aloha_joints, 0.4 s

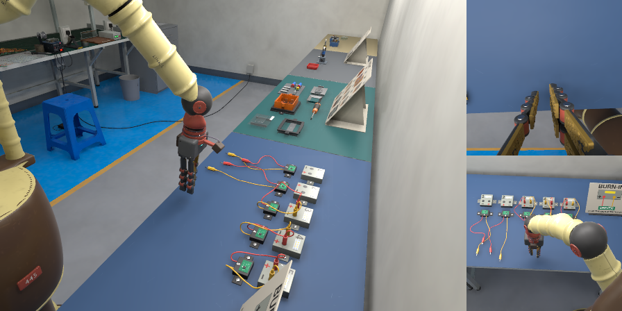R joints -43 34 10 101 6 40 -143, 427 402 64, -11 0 -99, 2 -100 0, 20. Torso joints 204. Base. Camera 844 -297 639, -32 80 -50, 92 39 5
[-0.758, 0.586, 0.173, 1.764, 0.112, 0.698, -2.491, 0.15, 0.204, 0.000, 0.000, 0.000]

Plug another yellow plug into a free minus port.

[-0.756, 0.582, 0.174, 1.767, 0.113, 0.696, -2.494, 0.15, 0.204, -0.002, 0.092, 0.001]
